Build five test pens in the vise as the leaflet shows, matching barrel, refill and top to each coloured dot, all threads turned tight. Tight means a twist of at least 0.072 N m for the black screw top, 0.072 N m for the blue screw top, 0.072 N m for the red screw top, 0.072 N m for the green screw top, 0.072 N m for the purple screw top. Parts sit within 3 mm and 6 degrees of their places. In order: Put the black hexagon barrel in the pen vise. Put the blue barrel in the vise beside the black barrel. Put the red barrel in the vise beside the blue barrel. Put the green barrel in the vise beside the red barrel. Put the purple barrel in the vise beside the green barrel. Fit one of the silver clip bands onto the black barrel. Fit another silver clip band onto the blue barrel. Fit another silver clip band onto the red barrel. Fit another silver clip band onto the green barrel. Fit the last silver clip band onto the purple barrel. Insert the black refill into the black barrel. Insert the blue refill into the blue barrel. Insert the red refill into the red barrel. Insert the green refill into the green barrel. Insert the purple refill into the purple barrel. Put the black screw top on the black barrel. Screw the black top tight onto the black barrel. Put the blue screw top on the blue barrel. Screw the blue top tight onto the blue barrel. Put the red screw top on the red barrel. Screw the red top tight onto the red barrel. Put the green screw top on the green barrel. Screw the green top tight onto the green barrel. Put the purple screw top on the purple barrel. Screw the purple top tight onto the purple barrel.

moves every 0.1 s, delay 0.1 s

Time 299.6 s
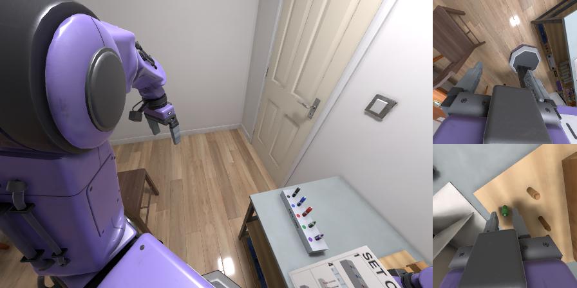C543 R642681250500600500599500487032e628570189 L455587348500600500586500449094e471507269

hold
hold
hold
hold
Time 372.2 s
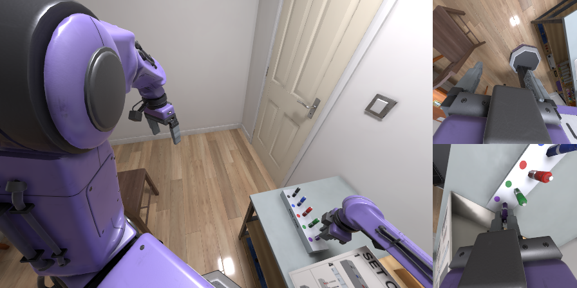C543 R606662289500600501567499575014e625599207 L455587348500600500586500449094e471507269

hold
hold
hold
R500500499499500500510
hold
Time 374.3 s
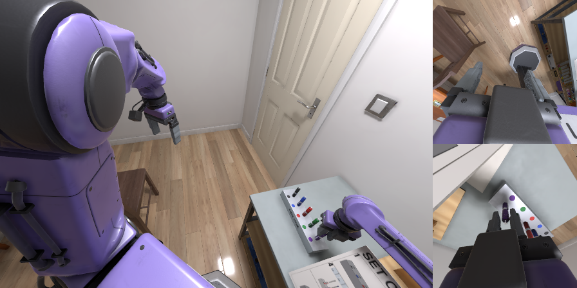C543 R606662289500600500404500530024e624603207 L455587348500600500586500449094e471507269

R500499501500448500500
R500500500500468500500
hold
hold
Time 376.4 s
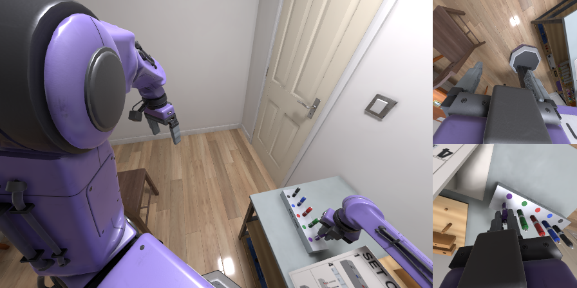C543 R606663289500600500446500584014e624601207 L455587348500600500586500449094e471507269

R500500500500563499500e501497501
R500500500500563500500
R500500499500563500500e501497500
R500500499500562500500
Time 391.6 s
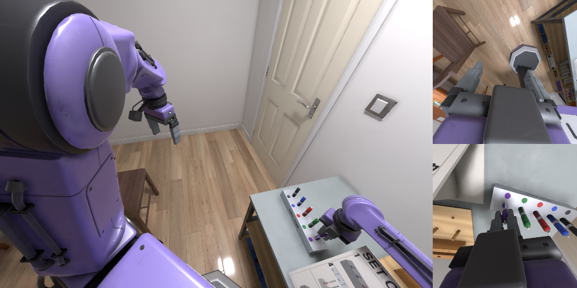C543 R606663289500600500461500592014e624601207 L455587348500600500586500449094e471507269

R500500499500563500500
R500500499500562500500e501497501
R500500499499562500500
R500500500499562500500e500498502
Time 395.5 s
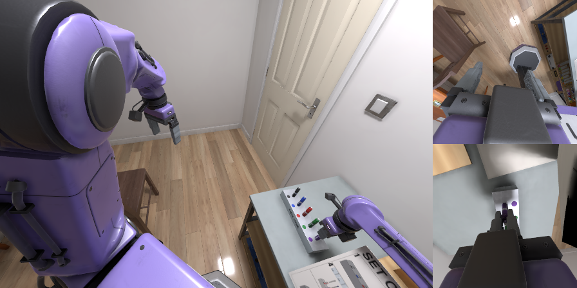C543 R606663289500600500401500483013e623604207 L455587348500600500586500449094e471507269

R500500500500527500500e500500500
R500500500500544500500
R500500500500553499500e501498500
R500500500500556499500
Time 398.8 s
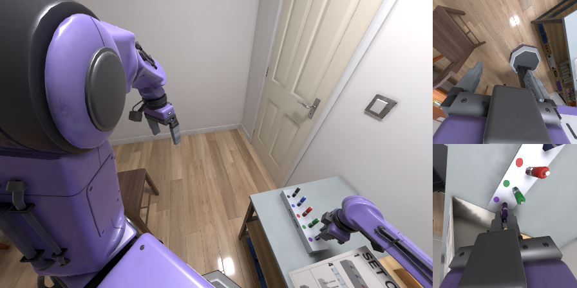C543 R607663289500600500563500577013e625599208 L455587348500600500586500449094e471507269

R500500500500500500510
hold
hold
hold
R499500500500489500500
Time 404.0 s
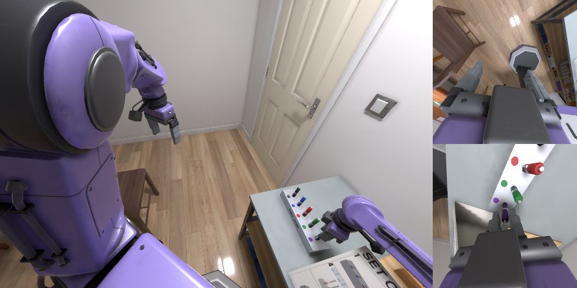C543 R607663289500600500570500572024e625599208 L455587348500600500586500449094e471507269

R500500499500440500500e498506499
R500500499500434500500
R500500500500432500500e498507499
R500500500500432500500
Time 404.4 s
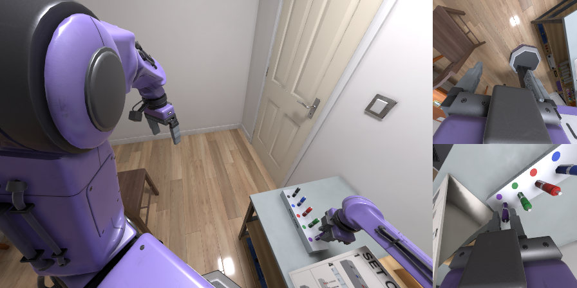C543 R607663289500600500512500599024e624600207 L455587348500600500586500449094e471507269

R500500500500432500500e498506499
R500500500500436500500
R500500500500454500500
hold
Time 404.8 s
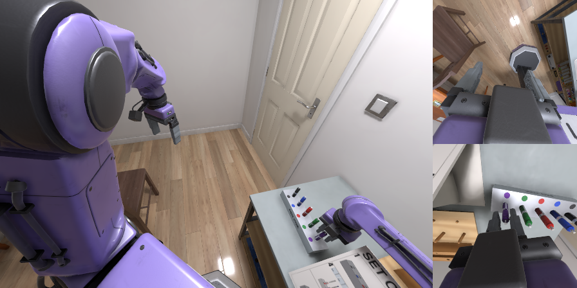C543 R607663289500600500439500580024e624602207 L455587348500600500586500449094e471507269

hold
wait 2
R499499500500500500476
hold
hold
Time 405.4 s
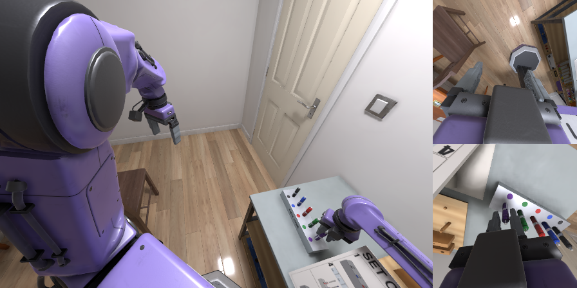C543 R606663289500600500430500571024e624602207 L455587348500600500586500449094e471507269

R500500500
hold
hold
R500500500500503500500
R500500500500519500500e500501498
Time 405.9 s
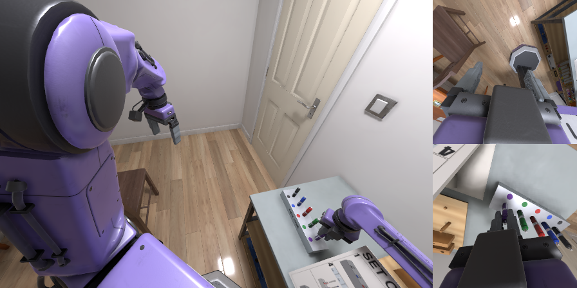C543 R606663289500600500430500571014e624601207 L455587348500600500586500449094e471507269

R500501500500538500500
R500501500500549500500e501498499
R501501500500551500500
R501501500500546500500e500500500
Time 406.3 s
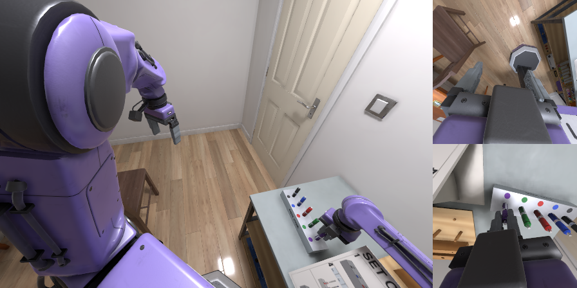C543 R606663289500600500462500593014e624601207 L455587348500600500586500449094e471507270

R501501500500541500500
R500501499500536500500
R500501499500533500500
R500501499500529500500
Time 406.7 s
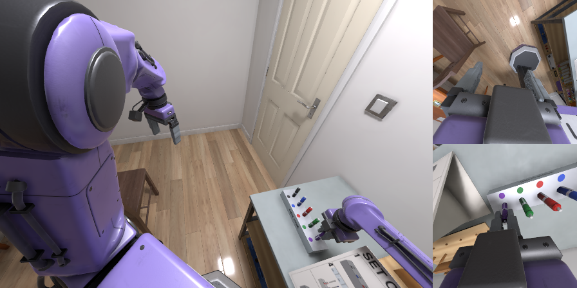C543 R607663289500600500509500600014e625600207 L455587348500600500586500449094e471507269

R500501499499527500500e500500501
R500501499499525500500
R500501499500525500500
R500501499500524500500
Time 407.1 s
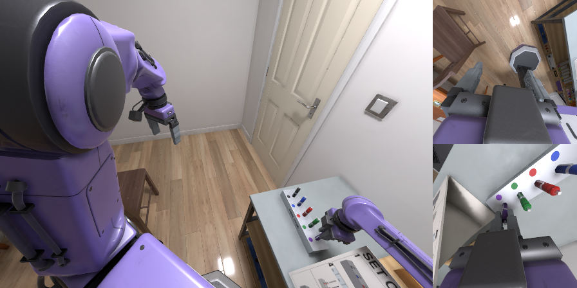C543 R606663289500600500539500592014e625600207 L455587348500600500586500449094e471507269

R500501499500524500500
R500501499500524500500e500500501
R500501499500523500500
R500501499500517500500
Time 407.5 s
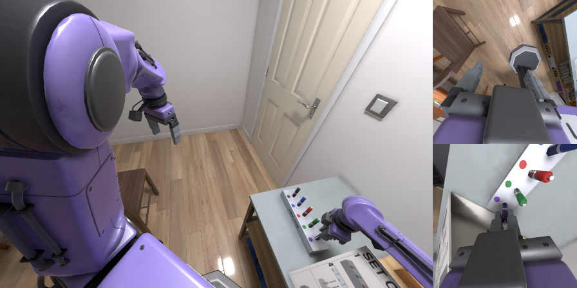C543 R607663289500600500563500578014e625599207 L455587348500600500586500449094e471507269

hold
hold
hold
hold
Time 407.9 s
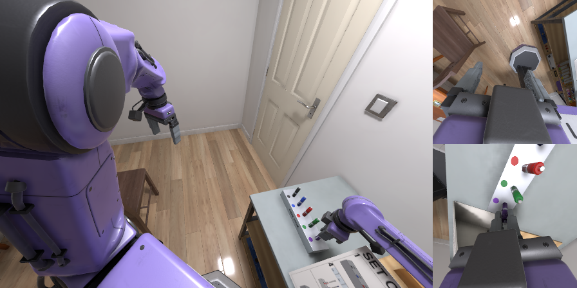C543 R607663289500600500571500570014e625599207 L455587348500600500586500449094e471507269

R500501500499499500510
hold
hold
R500500500500500500500
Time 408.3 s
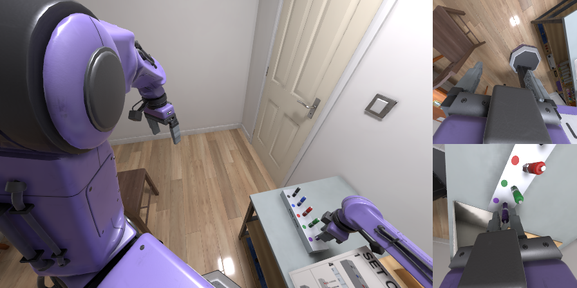C543 R607663289500600500571500571024e625599208 L455586348500600500586500449094e471507269

R500500500501488500500
R500500500501465500500e499503498
R500499500500444500500
R499499500500432500500e498506499
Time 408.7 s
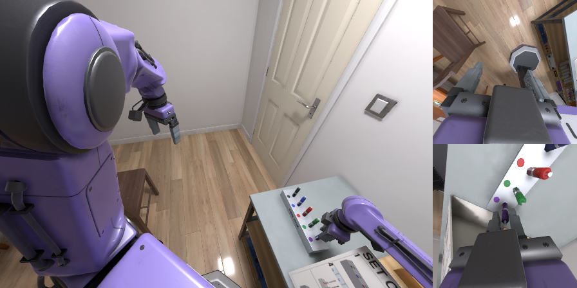C543 R607663289500600500546500589024e625599207 L455587348500600500586500449094e471507269

R499500500500429500500
R499501500500427500500e498507499
R500500500500427500500
R500500500500427500500e497507499
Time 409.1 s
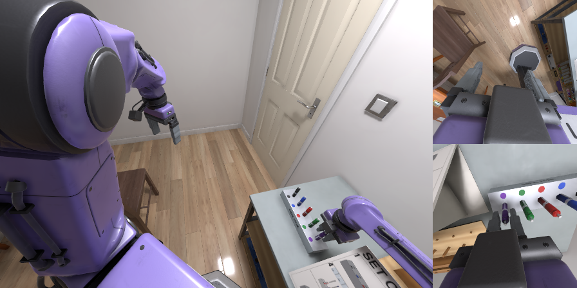C543 R606663289500600500466500594024e624601207 L455587348500600500586500449094e471507269

R500500500500428500500
R500500500500428500500e497507499
R500500500500428500500
R500500500500428500500e498507499
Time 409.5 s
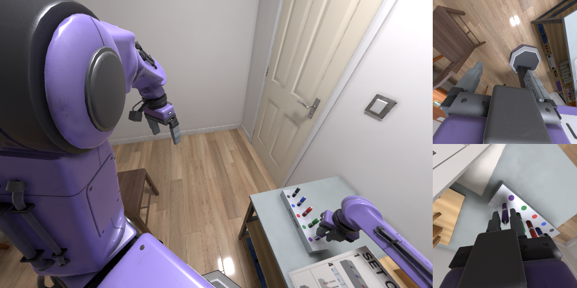C543 R606664289500600500407500538024e623603207 L455587348500600500586500449094e471507269

R500499500500440500500
R500500500500462500500
hold
hold
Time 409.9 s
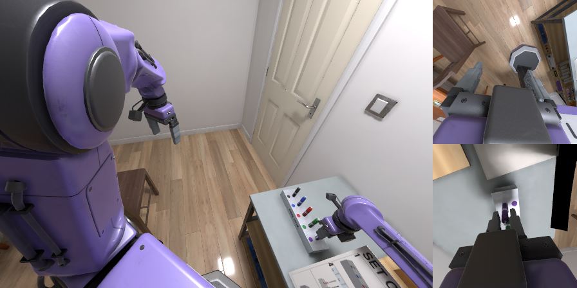C543 R606663289500600500401500485024e623604207 L455586348500600500586500449094e471507269

hold
hold
R500500500500500500476
hold
hold
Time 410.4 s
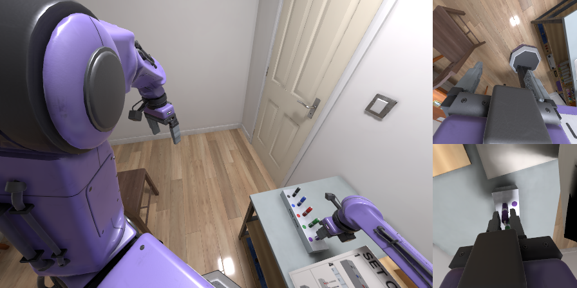C543 R606663289500600500401500484014e623604207 L455586348500600500586500449094e471507269

hold
R500500500500510500500
R500500500500527500500e500499499
R500500500500544500500
R500500499500553500500e501498499
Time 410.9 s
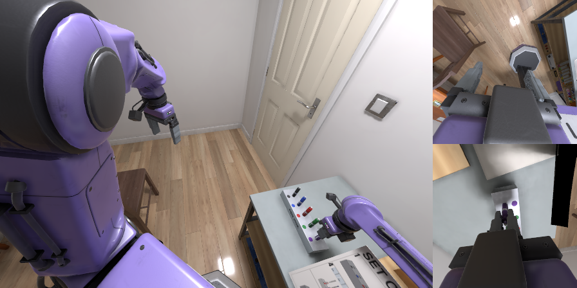C543 R606663289500600500400500500014e623603207 L455587348500600500586500449094e471507269

R500500499500555500500
R500500500500556500500e501498500
R500500500500556500500
R500500500500556500500e500498502
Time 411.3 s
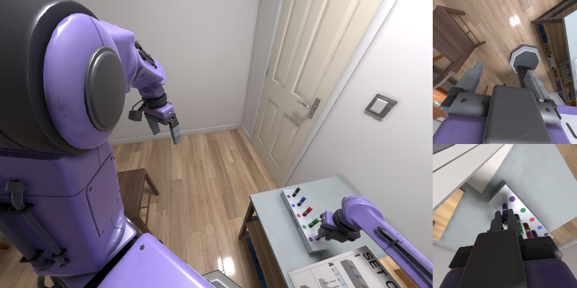C543 R607663289500600500420500559014e624602207 L455587348500600500586500449094e471507269

R500501500500555500500
R500501500500552500500
R500501500500548500500e501497501
R500501500500543500500
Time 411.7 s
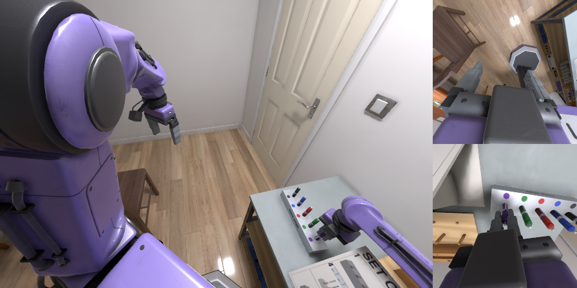C543 R606664289500600500469500595014e624601207 L455587348500600500586500449094e471507270

R500501500500539500500
R501501499500535500500e500500500
R500501499500531500500
R501500499500527500500
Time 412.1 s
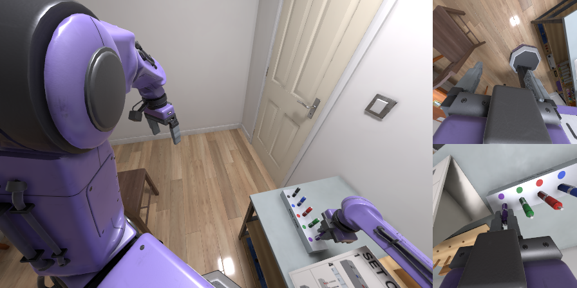C543 R606664289500600500514500599014e624601207 L455587348500600500586500449094e471507269

R500500499499525500500
R500501499499525500500
R500501499500525500500
R500501499500525500500e500500500
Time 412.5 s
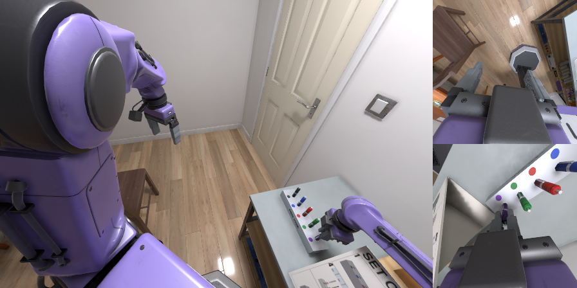C543 R606664289500600500542500591014e625599208 L455587348500600500586500449094e471507269

R500501499500524500500
R500501499500524500500
R500501499500520500500
hold
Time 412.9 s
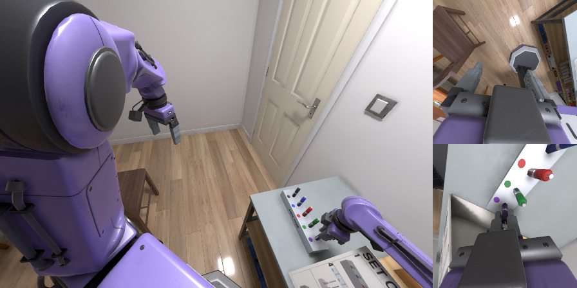C543 R607664289500600500565500576014e625599207 L455587348500600500586500449094e471507269

hold
hold
hold
R500500500500494500500
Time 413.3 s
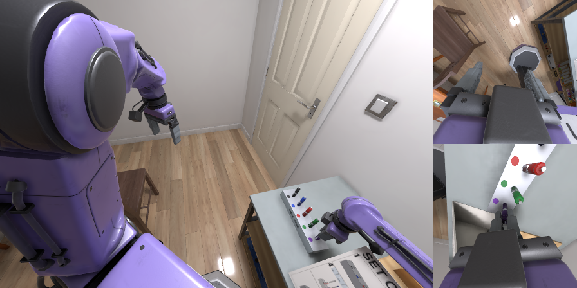C543 R607664289500600500571500571014e625599207 L455587348500600500586500449094e471507269

R500500500500489500500
R500500500500488500500e499503500
hold
hold
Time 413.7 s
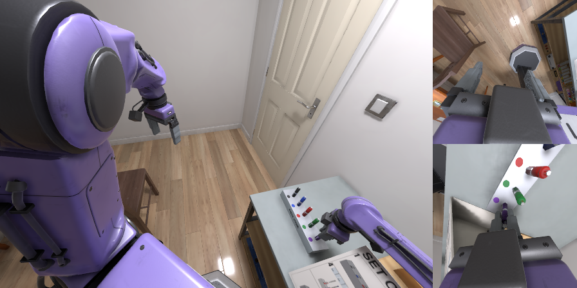C543 R607664289500600500563500578014e625599207 L455587348500600500586500449094e471507269

hold
R500500500500500500514
hold
hold
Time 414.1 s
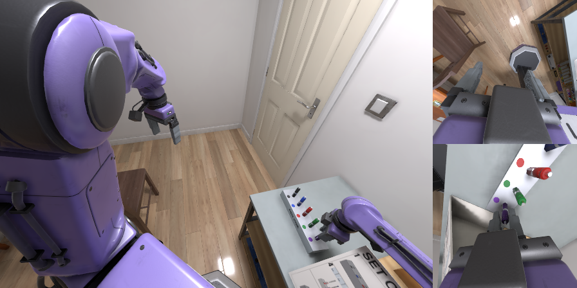C543 R607664289500600500562500578028e625600207 L455587348500600500586500449094e471507269

hold
R500500500500496500500
R500500500500478500500
R500500500500457500500e499503500
R500500500500441500500
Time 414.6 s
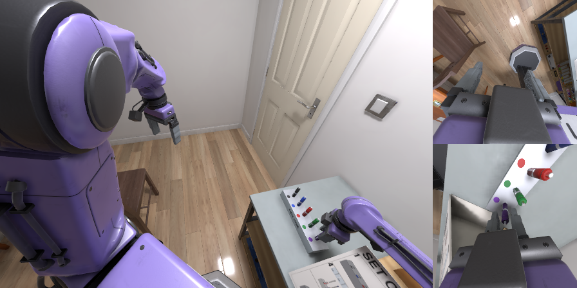C543 R607664289500600500553500585028e625600207 L455587348500600500586500449094e471507269

R499500500500434500500e498507499
R500500500500432500500
R500500500500432500500e498506499
R500500500500432500500
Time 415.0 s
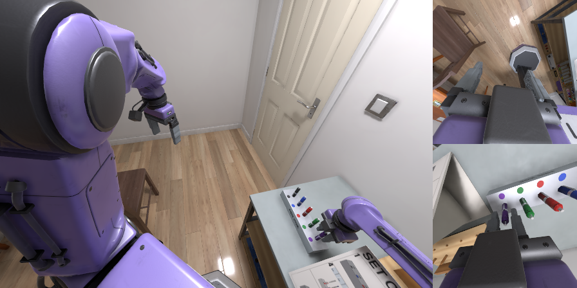C543 R606664289500600500480500598028e624601207 L455587348500600500586500449094e471507269

R500500500500432500500e498505499
R500500500500432500500
R500500500500432500500e498506498
R500500500500432500500
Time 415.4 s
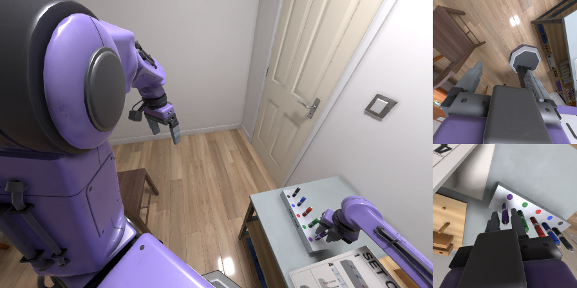C543 R607664289500600500417500555028e624602207 L455587348500600500586500449094e471507269

R499500501500435500500e497507500
R499499508500454500500
R498498516500475500500
R497498524
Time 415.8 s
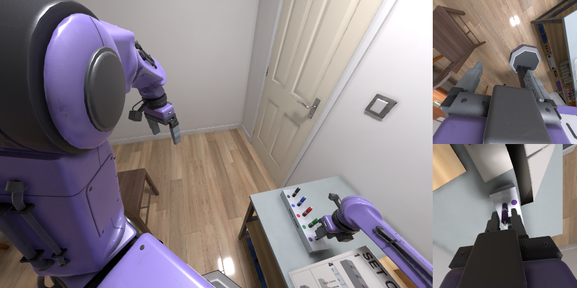C543 R606664291500600500401500490028e623605209 L455587348500600500586500449094e471507270

R496497528
R496497526
R498497520
R498498512
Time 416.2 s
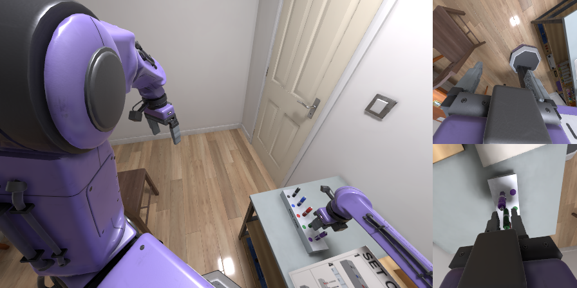C543 R605663299500600499401500488028e620605217 L455587348500600500586500449094e471507269

hold
hold
hold
R500500500500500500472
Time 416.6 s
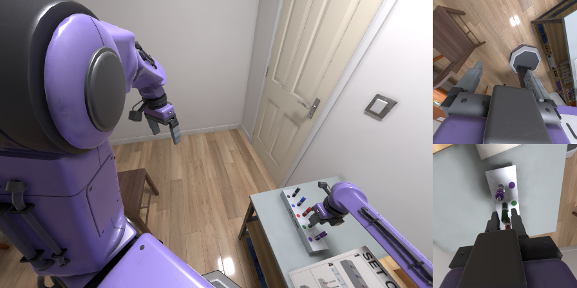C543 R605663301500600500401500488028e620605219 L455587348500600500586500449094e471507269

hold
hold
hold
R500500500500503500500
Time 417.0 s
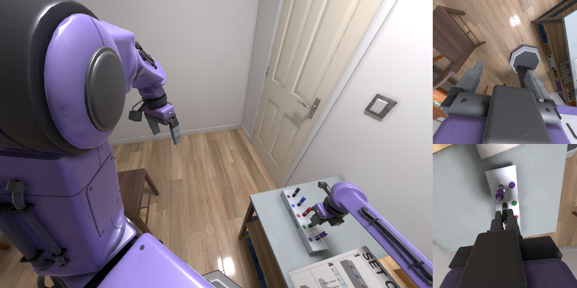C543 R605663301500600500401500488013e620605219 L455587348500600500586500449094e471507269

R500500500501518500500e500502499
R500501500501535500500
R500501500500549500500e501499498
R500501500500554500500
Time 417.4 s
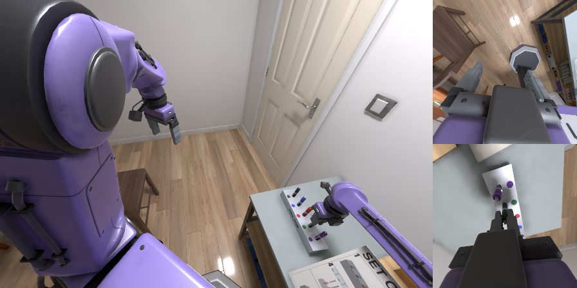C543 R605662301500600500401500511014e620604218 L455587348500600500586500449094e471507269

R500501499499556500500e501497501
R500501499500557500500
R500501500500557500500e501498500
R500501500500556500500
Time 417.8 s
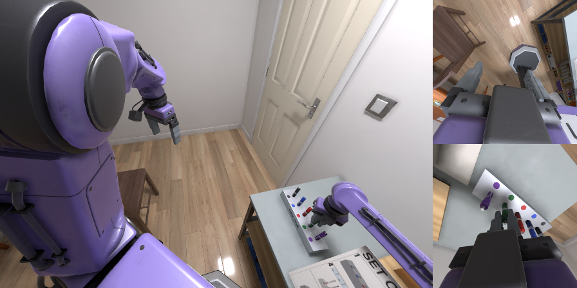C543 R605663301500600500427500569014e621603219 L455587348500600500586500449094e471507269

R500501500500553500500e500498501
R500501500500550500500
R500501500500546500500
R500501500500541500500e501497501
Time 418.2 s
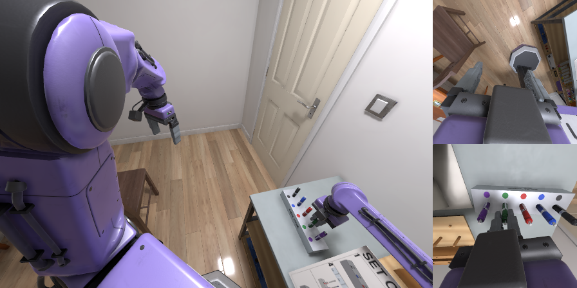C543 R605663301500600500479500598014e621602219 L455587348500600500586500449094e471507269

R501501499500536500500
R501501499500532500500
R501501499500529500500e500500501
R500501499499527500500
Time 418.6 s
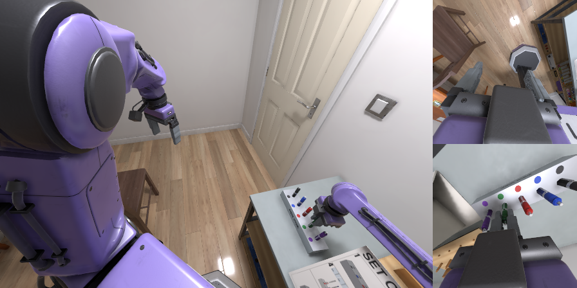C543 R605663301500600500521500598014e622601219 L455587348500600500586500449094e471507269

R500501499499526500500
R500501499500525500500
R500501499500524500500
R500501499500524500500e500500500
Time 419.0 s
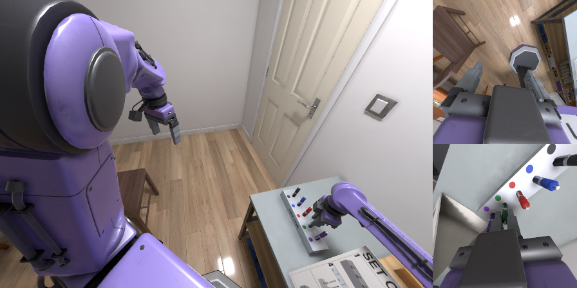C543 R605663301500600500548500588014e622600219 L455587348500600500586500449094e471507269

R500501499500524500500
R500501499500523500500
R500501499500516500500
hold
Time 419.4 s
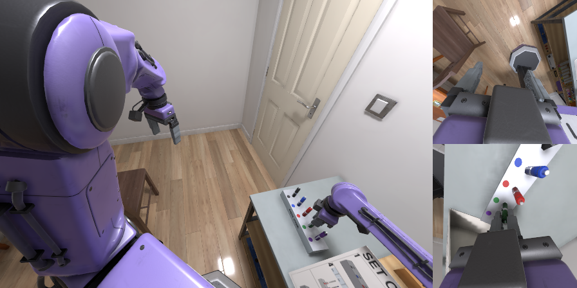C543 R605663301500600500570499571014e622600219 L455587348500600500586500449094e471507269

hold
hold
R500501500500506500500
R500501500500512500500
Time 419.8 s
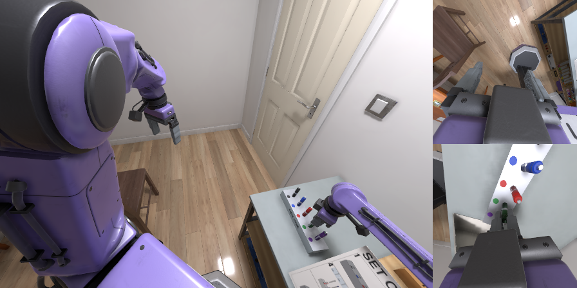C543 R605663301500600500573499568014e622600219 L455587348500600500586500449094e471507269

R500501500500518500500
R500501500500520500500e500500500
R500501499500520501500
R500501499500520501500
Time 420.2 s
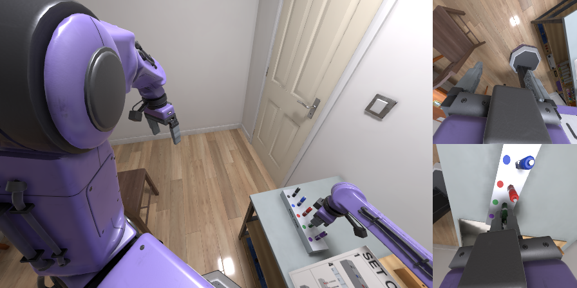C543 R605663301501600500585499553014e622599219 L455587348500600500586500449094e471507269

R500501500500514500500
R500501500500508500500
hold
hold
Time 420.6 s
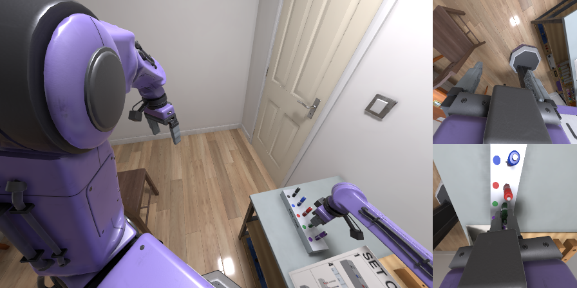C543 R605663301500600500592500539014e622599219 L455587348500600500586500449094e471507270

R500501500500494500500
R499501500500489500500e499504500
R499501500500488500500
hold
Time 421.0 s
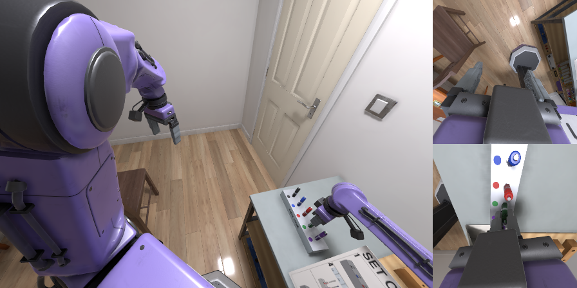C543 R605663301500600500589500545014e622599219 L455587348500600500586500449094e471507269

hold
hold
R500501500500499500518
hold
